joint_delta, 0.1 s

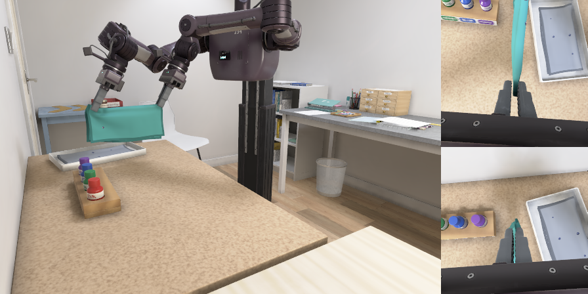R joints 70 5 -37 46 -72 -73 117, 730 -119 206, 46 -20 -86, -41 -91 0, 3. L joints 97 20 -96 101 -68 -19 145, 535 -33 205, 46 -20 -87, -40 -92 0, 9. Torso joints 728. Base. Camera 1262 741 335, -79 -56 -27, -58 81 0

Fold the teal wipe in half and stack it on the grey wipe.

R501500499498502501498503 L500500500499500500499496 B496445504
